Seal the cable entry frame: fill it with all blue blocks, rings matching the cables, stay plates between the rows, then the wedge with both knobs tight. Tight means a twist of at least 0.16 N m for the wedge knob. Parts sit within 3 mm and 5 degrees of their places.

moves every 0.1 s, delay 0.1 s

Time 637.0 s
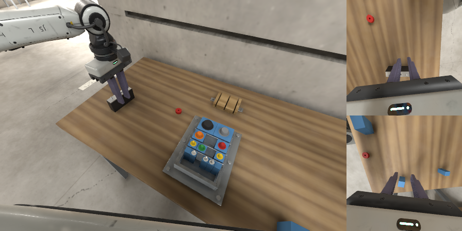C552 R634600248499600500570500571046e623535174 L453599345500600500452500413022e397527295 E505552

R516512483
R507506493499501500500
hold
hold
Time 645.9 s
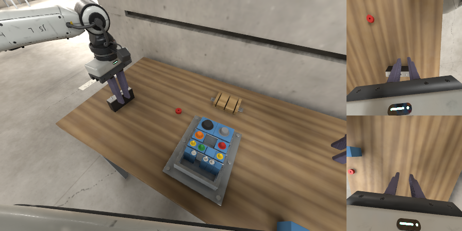C552 R621597290499600500552501585035e637536217 L453599345500600500452500413022e397527295 E505552

R552502497
R552503497
R552505497500501499500
R551507497
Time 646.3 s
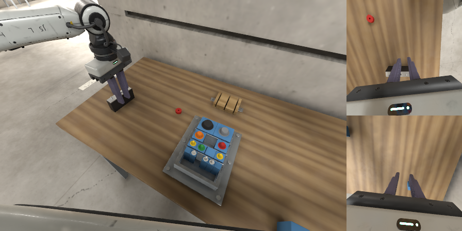C552 R644599288499600499553501585035e637536214 L453599345500600500452500413022e397527295 E505552

R544510497
R534513498501501499500
R521512499
R508506500500500499500
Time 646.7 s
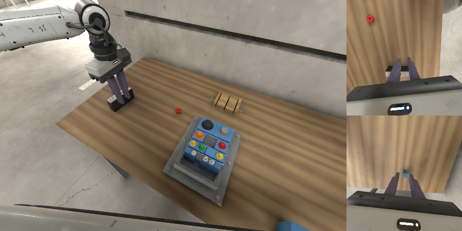C552 R660604287499600500554500584035e637537216 L453598345500600500452500413022e397527295 E505552

R501501501
hold
hold
R499505500
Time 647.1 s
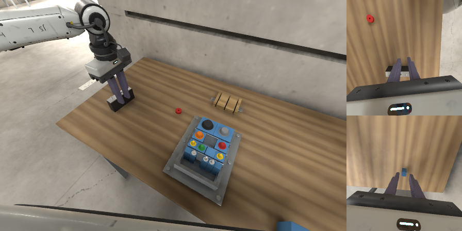C552 R660604287500600500554500584035e637537216 L453599345500600500452500413022e397527295 E505552

R499512499
R499516499
R500515500
R500510500
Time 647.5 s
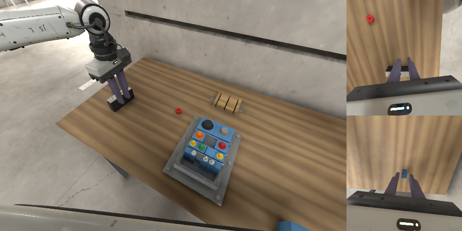C552 R660610287500600500554500584035e637537216 L453599345500600500452500413022e397527295 E505552

hold
hold
R500500500500500500480
hold
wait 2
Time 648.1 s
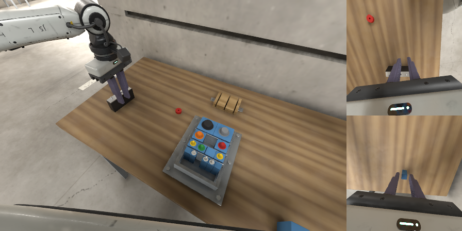C552 R660611287500600500554500584035e637537216 L453599345500600500452500413022e397527295 E505552

hold
hold
R498496500500500500491
R490481501500500500491
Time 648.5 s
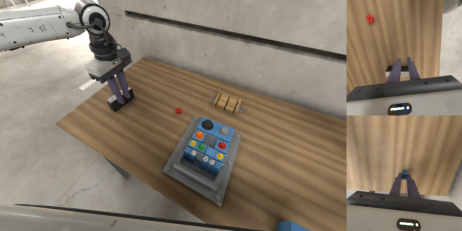C552 R659610287500600500554500584018e637537216 L453599345500600500452500413022e397527295 E505552

R480468501500500500491
R466468501500499500500
R456475501
R450482502
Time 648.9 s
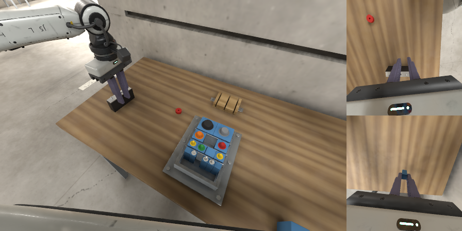C552 R648599288501600500553499585018e637536214 L453599345500600500452500413022e397527295 E505552

R448486502
R447489502500499501500
R447491502
R446493502
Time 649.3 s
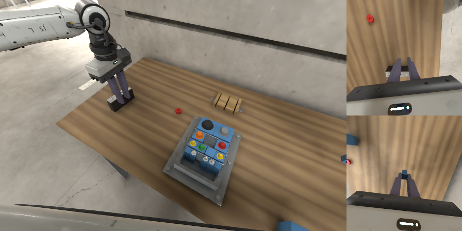C552 R626593288501600500553499585018e637536214 L453599345500600500452500413022e397527295 E505552

R446494503500499501500
R446495502e500499524 Le500500499
R446496502e498498529
R447496503500499501500e497498534 Le500501500
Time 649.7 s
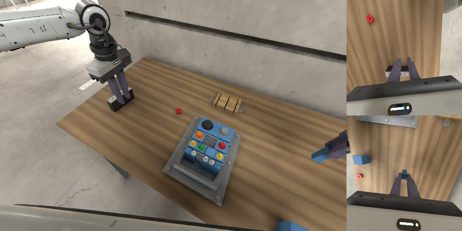C552 R599591290501600501552499585018e637537226 L453599345500600500452500413022e397528295 E505552

R446497502e494499538
R447497502e491497541
R446498502e488497544
R446498502500499501500e483498548
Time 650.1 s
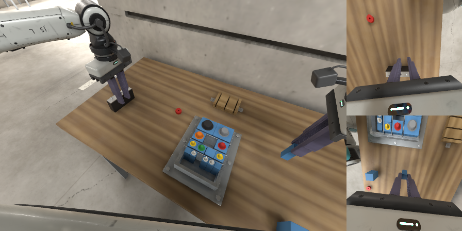C552 R576589290501600500551499586018e633535244 L453599345500600500452500413022e397528295 E505551

R446499502e478496549
R446499502
R447499502
R447499503500499501500
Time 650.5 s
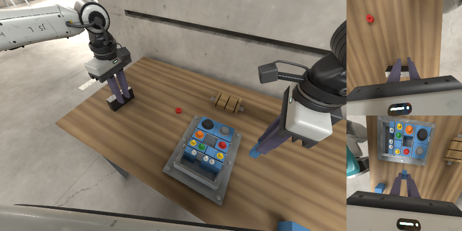C552 R552588291501600500550500586018e622532266 L453598345500600500452500413022e397527295 E505552

R446500502
R446500502
R448500502500499500500
R456500502
